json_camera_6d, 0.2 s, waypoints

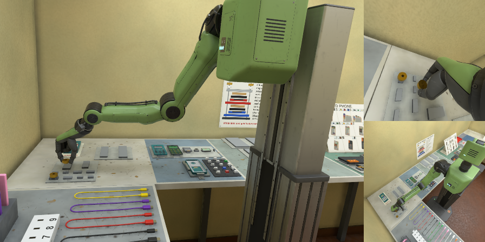R -443 148 1051, -10 97 24, -97 -15 20, 11, tips 15 28 124, 15 65 126, 7 44 65, -10 42 58. Base. Camera 478, 7 -97 -23
{"arm": {"position": [-0.443, 0.148, 1.051], "rotation": [-0.231, 0.209, -0.950, -0.968, -0.146, 0.204], "gripper": 0.011, "thumb": [0.015, 0.028, 0.124], "index": [0.015, 0.065, 0.126], "middle": [0.007, 0.044, 0.065], "ring": [-0.010, 0.042, 0.058]}, "base": [0.000, 0.000, 0.000]}

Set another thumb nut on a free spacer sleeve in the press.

{"arm": {"position": [-0.412, 0.133, 1.047], "rotation": [-0.248, 0.206, -0.946, -0.964, -0.150, 0.220], "gripper": 0.000, "thumb": [0.016, 0.036, 0.122], "index": [0.016, 0.057, 0.124], "middle": [0.007, 0.044, 0.065], "ring": [-0.010, 0.041, 0.058]}, "base": [0.000, 0.000, -0.001]}
